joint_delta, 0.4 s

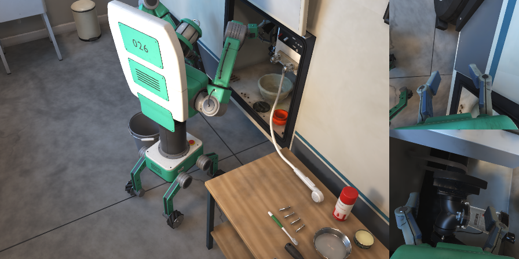R joints 144 -8 31 87 -105 -89 32, 636 -208 998, 63 -78 1, 0 -1 -100, 116. L joints 141 20 33 135 62 47 -148, 456 202 689, 56 5 -83, 82 7 56, 59. Torso joints 24. Base. Camera -1074 -1137 2037, 54 48 -69, 66 -75 -1

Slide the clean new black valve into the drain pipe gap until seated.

R623516589716519485591500 L500499500499500500500500 B500500500
